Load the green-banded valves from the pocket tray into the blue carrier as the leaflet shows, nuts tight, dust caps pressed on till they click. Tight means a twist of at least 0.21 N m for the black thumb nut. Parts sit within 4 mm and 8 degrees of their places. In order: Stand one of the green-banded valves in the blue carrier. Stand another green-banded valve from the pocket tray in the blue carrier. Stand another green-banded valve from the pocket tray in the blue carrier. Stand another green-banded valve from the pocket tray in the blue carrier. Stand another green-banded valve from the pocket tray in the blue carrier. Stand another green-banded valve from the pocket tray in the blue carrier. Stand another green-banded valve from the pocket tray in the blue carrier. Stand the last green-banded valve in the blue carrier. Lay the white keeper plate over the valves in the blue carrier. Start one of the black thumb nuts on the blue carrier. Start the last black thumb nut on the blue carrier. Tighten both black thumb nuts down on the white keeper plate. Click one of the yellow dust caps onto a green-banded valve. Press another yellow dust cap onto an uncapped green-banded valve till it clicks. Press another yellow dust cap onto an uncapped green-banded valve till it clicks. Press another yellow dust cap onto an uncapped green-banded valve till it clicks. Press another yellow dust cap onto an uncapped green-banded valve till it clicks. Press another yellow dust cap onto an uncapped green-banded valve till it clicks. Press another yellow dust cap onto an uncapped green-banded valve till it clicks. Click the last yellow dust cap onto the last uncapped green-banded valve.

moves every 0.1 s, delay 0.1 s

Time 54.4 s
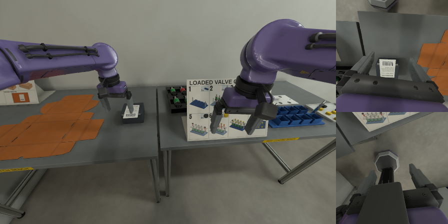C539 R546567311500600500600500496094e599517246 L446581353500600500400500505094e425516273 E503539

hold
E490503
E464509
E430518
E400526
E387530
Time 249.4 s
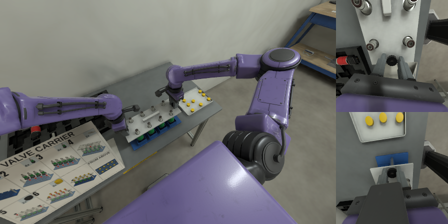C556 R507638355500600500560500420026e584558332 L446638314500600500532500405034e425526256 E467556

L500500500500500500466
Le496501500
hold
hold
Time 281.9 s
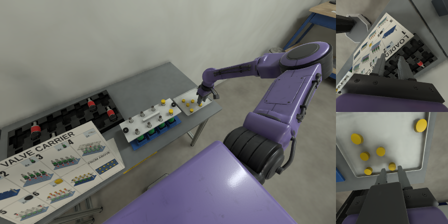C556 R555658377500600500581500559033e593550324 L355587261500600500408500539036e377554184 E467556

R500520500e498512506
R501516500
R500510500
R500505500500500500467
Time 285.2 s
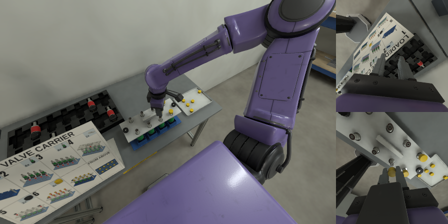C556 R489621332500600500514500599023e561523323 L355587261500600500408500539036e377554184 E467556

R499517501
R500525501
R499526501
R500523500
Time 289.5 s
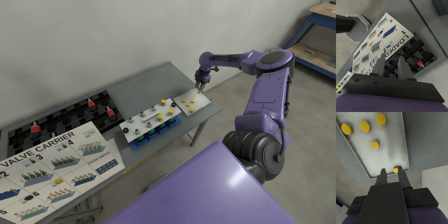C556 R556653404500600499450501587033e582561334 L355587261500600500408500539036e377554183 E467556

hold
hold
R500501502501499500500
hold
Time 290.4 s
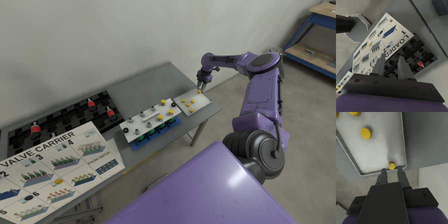C556 R559656408500600500448500585028e580563336 L355587261500600500408500539036e377554184 E467556

R500518500
R500516500
R500512500
R500507500
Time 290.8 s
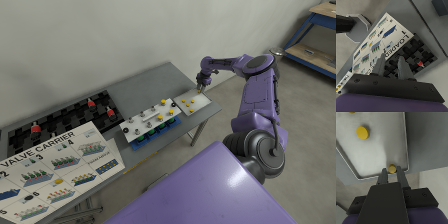C556 R559661407500600500447500585028e578566337 L355587261500600500408500539036e377554183 E467556

hold
hold
hold
R500500500500500500472
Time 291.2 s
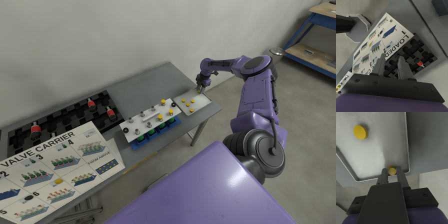C556 R559663408500600500447500585028e578566337 L355587261500600500408500539036e377554184 E467556

hold
hold
hold
R499500499
R498500496
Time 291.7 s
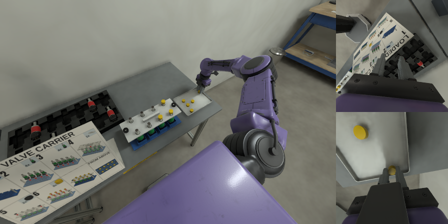C556 R559663408500600500447500585022e578566337 L355587261500600500408500539036e377554184 E467556

R498500495
hold
R500500498500500500514
R500500499500500500508
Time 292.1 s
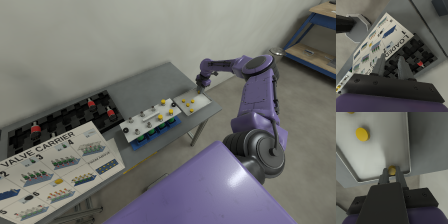C556 R558663406500600500448500585036e578566336 L355587261500600500408500539036e377554184 E467556

hold
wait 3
R500504501
R500507501
R500508501
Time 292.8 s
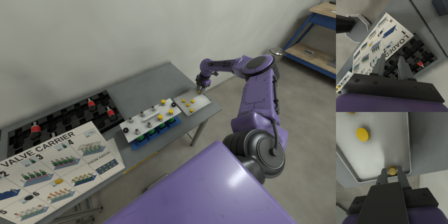C556 R558663406500600500448500585030e578566337 L355587261500600500408500539036e377554184 E467556

R500505500500500500470
hold
hold
hold
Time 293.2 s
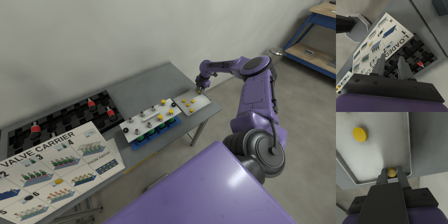C556 R558665406500600500448500585030e578567337 L355587261500600500408500539036e377554184 E467556

hold
hold
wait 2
R500498500
R499489499500499500500
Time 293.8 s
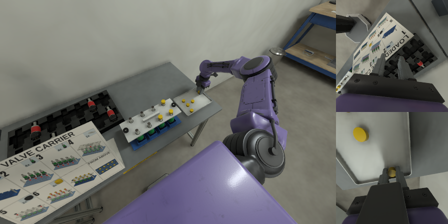C556 R558665406500600500448500585023e578567337 L355587261500600500408500539036e377554184 E467556

R496479496500498500500e511491494
R483470485499495500500e517484489
R468465473498493501500
R453462463498491502500
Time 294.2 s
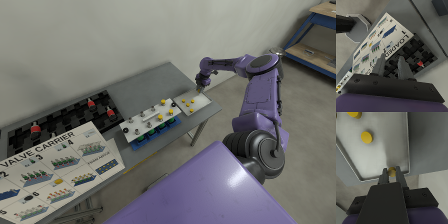C556 R554657403499600500444500583023e582562334 L355587261500600500408500539036e377554183 E467556

R444460457498491502500
R440459455498490502500
R438459454498490502500e502480494
R437461454498489502500e496481497
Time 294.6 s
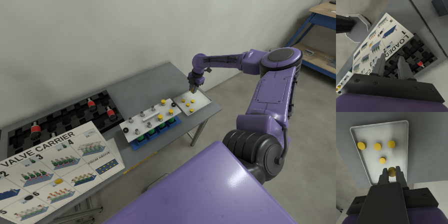C556 R536644390497600499436499577023e586555331 L355587261500600500408500539036e377554184 E467556

R436463454498488502500e489479500
R435464455499486501500e481477503
R434465455499484501500
R433467455500481500500
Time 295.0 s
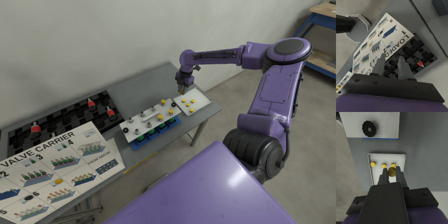C556 R515632375496600498426499567023e581548331 L355587261500600500408500539036e377554184 E467556

R433470454500479500500
R433473453501476499500e458474505
R434476452502475499500e454478505
R438481454502476498500e453481504
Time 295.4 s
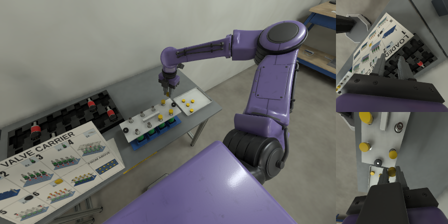C556 R494623361498600498412499547023e569539332 L355587261500600500408500539036e377554184 E467556

R445486457502479498500e455484502
R458495467501485499500
R472502477501491500500
R486505488
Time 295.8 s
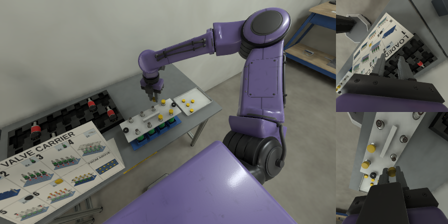C556 R479620349500600500404500529023e556535333 L355587261500600500408500539036e378554184 E467556

R495504495
hold
hold
hold
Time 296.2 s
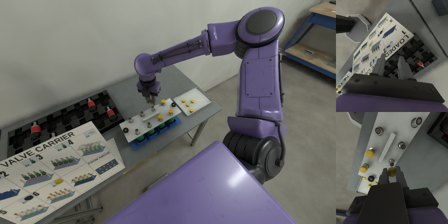C556 R478621348500600500404500528023e554535333 L355587261500600500408500539036e377554183 E467556

hold
R500508500
R500517500
R501524500
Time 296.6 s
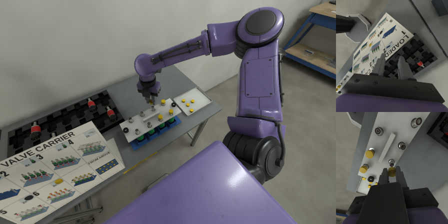C556 R478623348500600500404500528023e554536334 L355587261500600500408500539036e377554184 E467556

R501526501
R500523501
R500519500
R500515500
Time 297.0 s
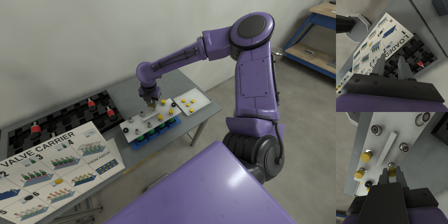C556 R478631348500600500404500528023e552538335 L355587261500600500408500539036e377554184 E467556

R500513499
hold
R500505500
hold
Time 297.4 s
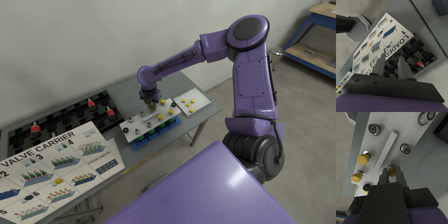C556 R478633348500600501404500527023e551539336 L355587262500600500408500539036e377554184 E467556

hold
hold
R501501500
R501498500
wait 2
